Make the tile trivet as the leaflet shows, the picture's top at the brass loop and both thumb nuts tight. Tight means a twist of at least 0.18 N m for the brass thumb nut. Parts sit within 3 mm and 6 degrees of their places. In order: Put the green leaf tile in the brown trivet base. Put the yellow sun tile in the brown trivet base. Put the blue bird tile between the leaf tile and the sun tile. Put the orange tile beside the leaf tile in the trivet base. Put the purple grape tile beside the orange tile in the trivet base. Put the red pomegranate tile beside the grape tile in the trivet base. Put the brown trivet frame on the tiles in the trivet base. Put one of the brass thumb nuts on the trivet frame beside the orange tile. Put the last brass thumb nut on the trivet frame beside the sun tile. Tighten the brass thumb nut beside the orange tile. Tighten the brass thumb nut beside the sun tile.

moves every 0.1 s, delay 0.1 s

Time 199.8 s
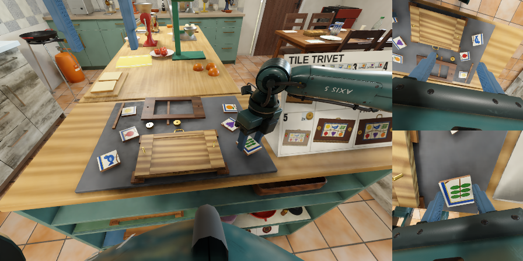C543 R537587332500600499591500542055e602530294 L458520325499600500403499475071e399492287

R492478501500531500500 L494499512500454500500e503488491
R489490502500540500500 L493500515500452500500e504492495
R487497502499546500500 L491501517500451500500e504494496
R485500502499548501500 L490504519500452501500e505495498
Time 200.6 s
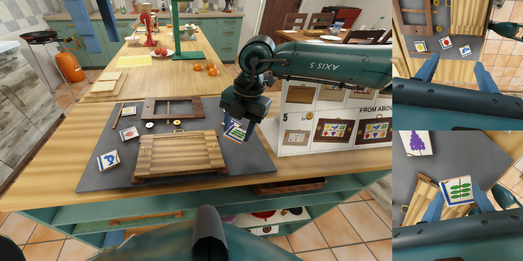C543 R524581335500600499564500423055e591524300 L450525341500600499513500401069e403488286

R472500504500548501500 L485524530500451500500
R471500504500548501500 L485529530500452500500
R472500504500549500500e475491508 L484533531500452501500
R474500504499550500500e474491507 L484536531500451501500e501517517
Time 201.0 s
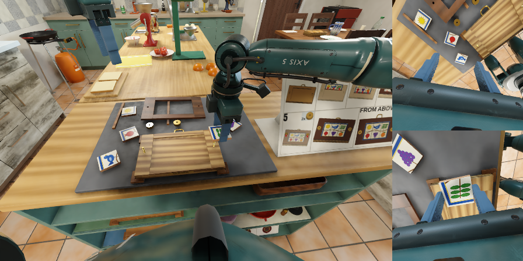C543 R513581336499600500506500400055e583522304 L444535352500600499570499428069e404490289

R476500504499549501500e477493506 L485537531501451500500e497525520
R479500504500549500500 L484539531501451500500e498527520
R482500503500548500500 L484538530500452500500e502526519
R485500502500549500500 L486538528500451500500e504525518
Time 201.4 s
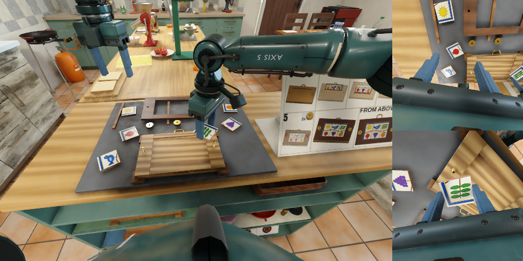C543 R502581338499600500431499428055e571518307 L436554367501600499600500503069e405502300

R488502502500546500500 L488537526501452501500e504525516
R490507502500540500500 L488538523500451501500e505525515
R493514501499532500500 L489538521500451500500
R496517500499520500500 L490536519500451500500
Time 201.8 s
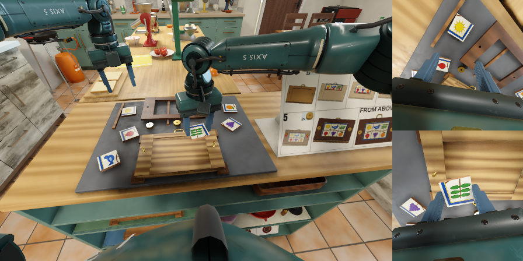C543 R498584339500600500402500479055e565517307 L431570377500600499573500569069e408513306

R498516500500510500500 L492534517500452500500e508522511
R499509500500504500500 L493530514500451501500e507522509
R499503500 L495525511500453501500e508515507
L496520509501460500500
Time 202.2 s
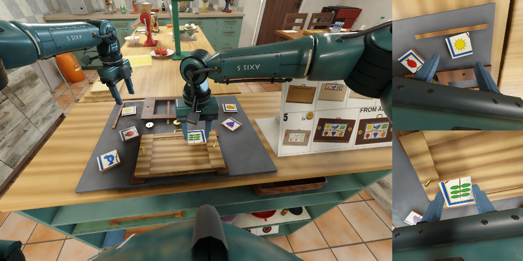C543 R497589339500600500401500489055e564519308 L428583384500600500510500600069e412521311

L497516506501468500500
L498512504500480500500
L499507502500490500500
L499504501e498507501
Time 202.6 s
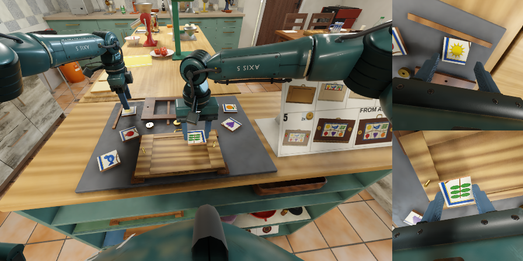C543 R497589339500600500401500488055e564519308 L427589386500600500476500597069e413524312

L499501500500499500500
R500500500
hold
hold
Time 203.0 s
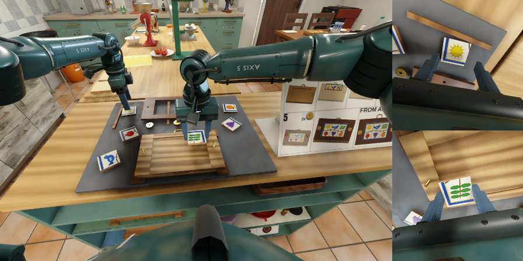C543 R497589339500600500401500488055e564519308 L426589386500600500475500597069e413526312

R501502500
R501504500500501500500
R501506500
R501506500
R501505500
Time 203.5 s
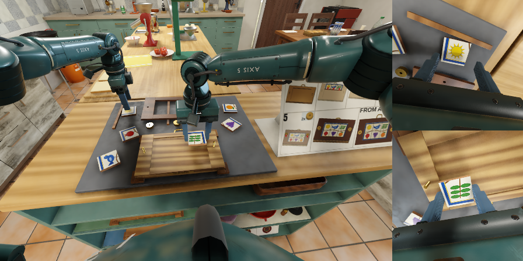C543 R498591339500600500401500489055e565520308 L426589386500600500475500597069e413526312

R501505501
R500505501
R500504501
R500503501
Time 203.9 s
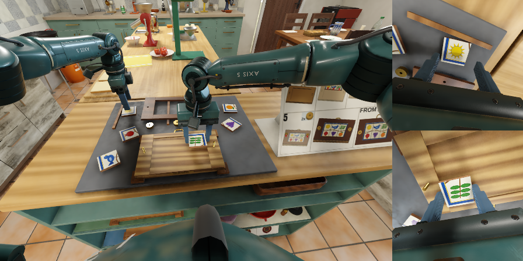C543 R498593339500600500401500489055e565521309 L426589386500600500475500597069e413526312

R501502501
R501501501
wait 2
R501501501500500500514
R501501501500500500508
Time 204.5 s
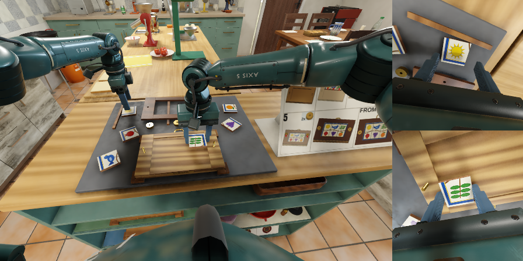C543 R498593339500600500401500489055e565522309 L426589386500600500475500597069e413526312

hold
hold
R500497500 L500502499
R500490500 L499506496
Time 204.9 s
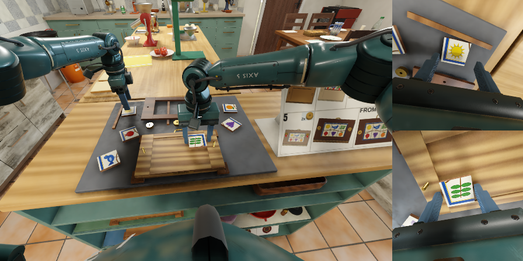C543 R498594340500600500401500489063e565522309 L426589386500600500475500597069e413526312

R503481498500499500500 L498512495
R508473495500496500500 L498517496
R519474490500491500506 L499517498
R531482483500486500500 L500512499
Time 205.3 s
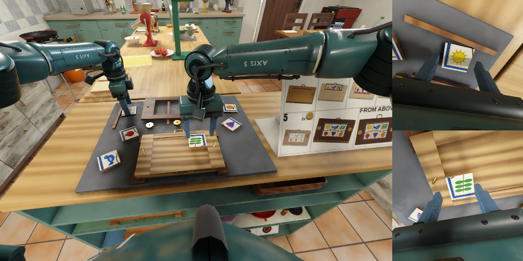C543 R501585338499600500401499485064e567518307 L426595384500600500475500597069e410527312

R542492476500479500500 L501505500500500501479
R551498471500473500500
R556500469500468500500
R557500469500463499500e556505467 L500500500
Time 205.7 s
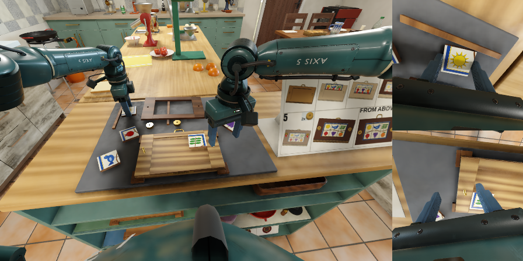C543 R523581326499600500415499447069e592517297 L426597384499600500475500597056e410528312

R557500468500462499500e553505461
R556501468500464499500
R555501469500467499500
R552501472500472499500 L500500500500500500490
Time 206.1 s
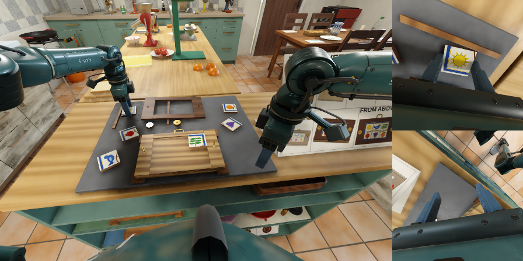C543 R547581312499600501454500411069e615521278 L426597384499600500475500597055e410528312

R543500477499479499500 L500497500
R531500483499485499500 L500490500
R518498490499491499500 L501479499500503500500
R508497496 L502468498500508500500
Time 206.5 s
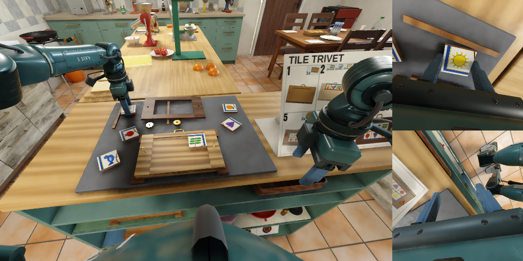C543 R561581304500600500477500403069e624526263 L426592384499600500477500597055e410526311

R502497499500499500500 L504466495500516500500
R501498500 L507474491500526500500
L511485487500535500500
R500500500 L514494484500543499500
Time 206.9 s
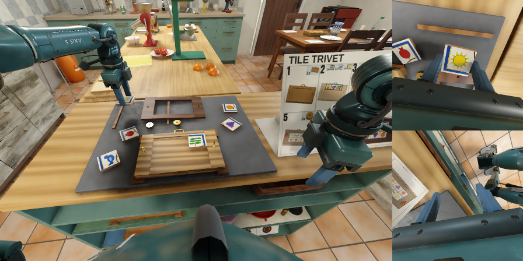C543 R562580304499600500478500403069e625526262 L429581380499600501514499599055e407520309

L518499480500547499500
L521499476500548500500
L524499473500548500500
L527500469500549500500e490494492
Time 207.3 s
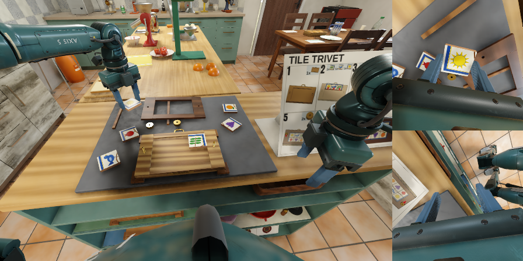C543 R562580304500600500477500403069e625526263 L438581370500600501576500565055e401518305

L528500468500549500500e492494493
L529500467500548500500e494497495
L529500467500548500500e496499497
L528500468500548500500e498499498
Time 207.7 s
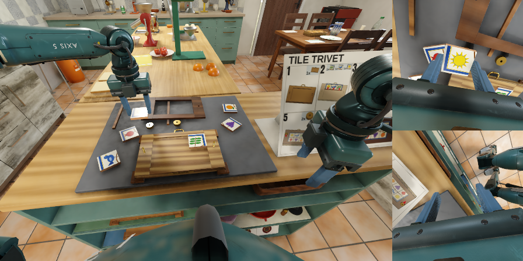C543 R562580304500600500477500403069e625526263 L451581356500600501600500498055e398517303

L527499469500548500500e500499500
L526500471499549500500e502501502
L523500474499549500500e504501503
L520501478500549500500e504501503
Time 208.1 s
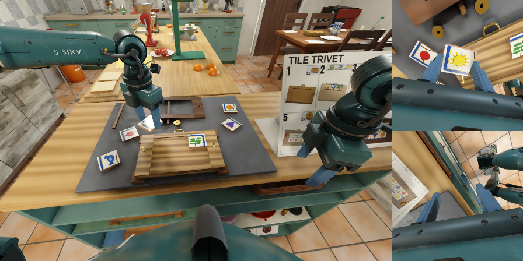C543 R562580304500600500477500403069e625526263 L462581344500600500573500431055e399517303

L516503482500545500500
L513507485500540500500
L509513489500531500500
L506517494499520500500
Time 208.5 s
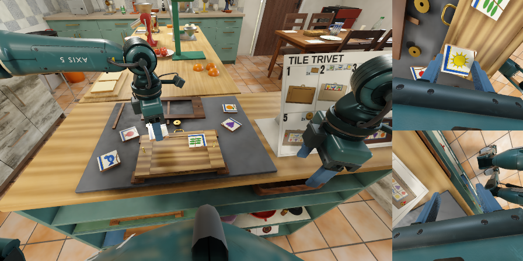C543 R562580304500600500477500403069e625526263 L467584337500600501522501402055e401519305

L503516497499511500500
L501510499
hold
L499500500501500500500
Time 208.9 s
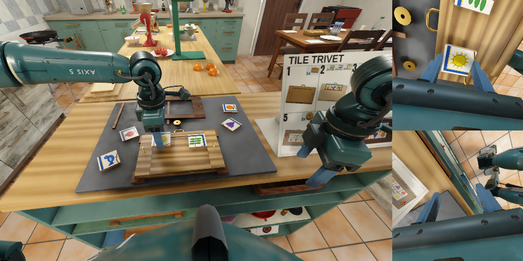C543 R562580304500600500477500403069e625526263 L468589336500600500512500401055e401521306

hold
L500500500500500500500
hold
L500501500
L500503499
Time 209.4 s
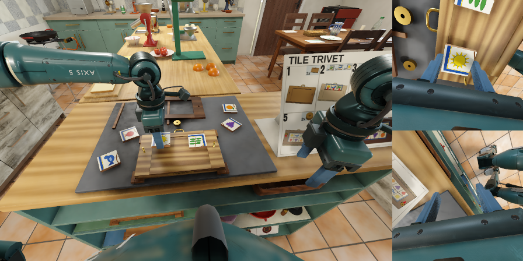C543 R562580304500600500477500403069e625526263 L468589336500600500511500401055e401522306

L500504498
L500504497
L500505498500499499500
L499506499
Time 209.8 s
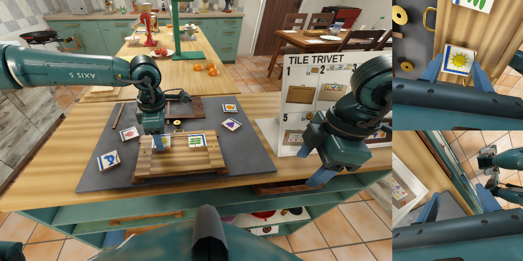C543 R562580304500600500477500403069e625526263 L468591335500600501512501401055e400522306

L499505500
L500504500
L500504501
L498503502
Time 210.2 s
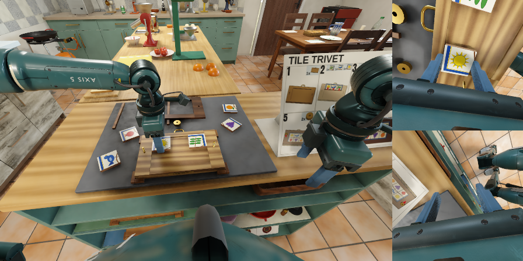C543 R562580304500600500477500403069e625526263 L468593335501600500512500401055e400524306

hold
hold
L499501501500500500514
L499501501500500500508
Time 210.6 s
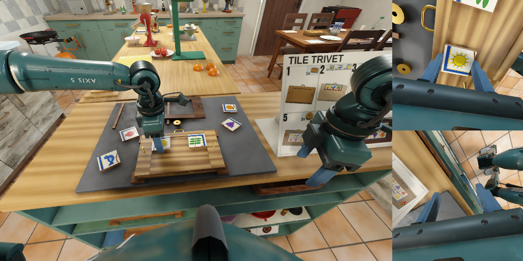C543 R562580304500600500477500403069e625526263 L468593336501600500512500401058e400524306

hold
hold
L500499499
L500493499
L500485500
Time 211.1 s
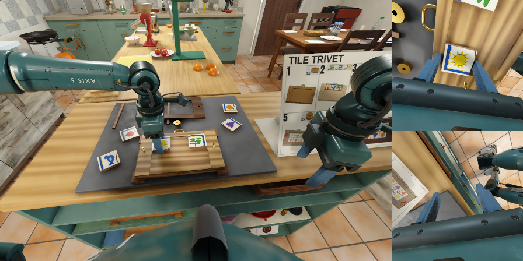C543 R562580304500600500477500403069e625526263 L467592335501600500512500401063e400523306

L501476500e502486497
L501472499500501501506
L501478499
L500488500
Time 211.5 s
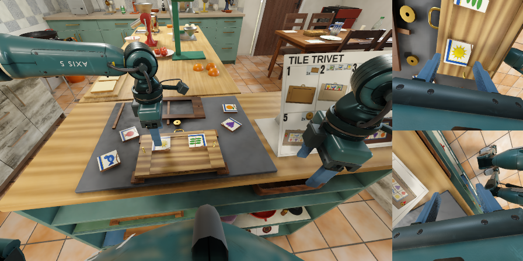C543 R562580304500600500477500403069e625526263 L468582335500600501511501401069e400518304

hold
hold
L500500500
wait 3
B500502504
B499508515
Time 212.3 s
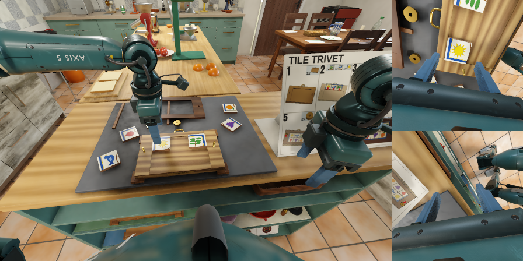C543 R562580304500600500477500403069e625526263 L468581335500600500511500401069e400518304

B498517529
B497524540
B497528547
B496528548
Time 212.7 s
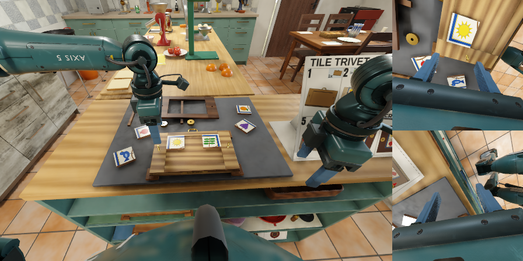C543 R562580304499600500477500403069e625526263 L468581335500600500511500401069e400518304

B497524542
B498518531
B499509516
hold
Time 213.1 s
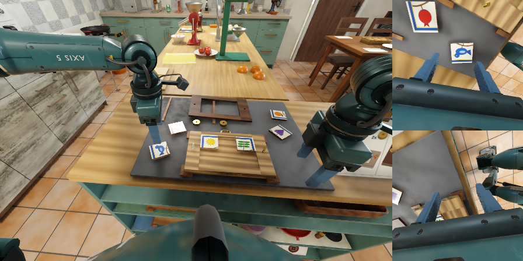C543 R562580304500600500477500403069e625526263 L468581335500600500511500401069e400518304

hold
hold
hold
hold
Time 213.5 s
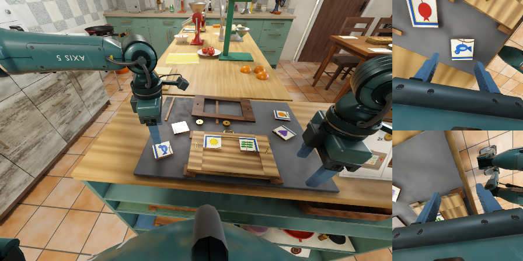C543 R562580304500600500477500403069e625526263 L468581335500600500511500401069e400518304

hold
L500500500500499500500
L500500500500495500500
L500500499500489500500
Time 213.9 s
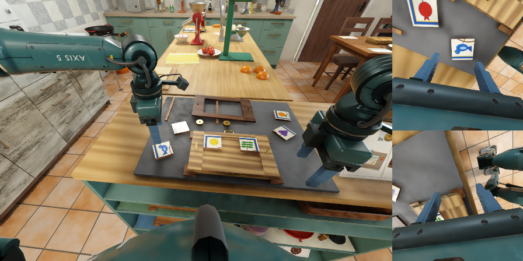C543 R562580304500600500477500403069e625526263 L468581335500600500514500401069e400518304

L501500499500478500500
L501500499500468500500
L501500498500459500500
L501500497500454500500e502492498
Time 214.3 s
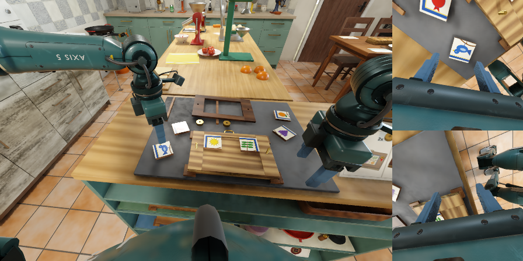C543 R562580304500600500477500403069e625526263 L468581335500600501556501417069e401516304

L501500497500452500500
L501500496500451500500
L501500497500451500500
L501501497499452500500e502491498
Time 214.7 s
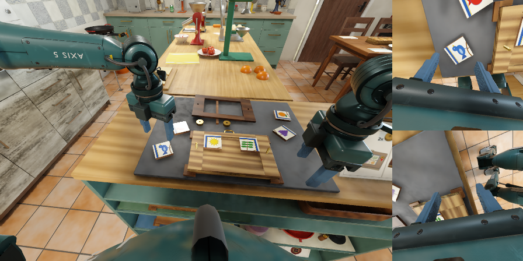C543 R562580304500600500477500403069e625526263 L468581333500600501597501476069e401513303

L501506498499457500500
L501511498500463500500
L500516499500473500500
L500519499500484500500
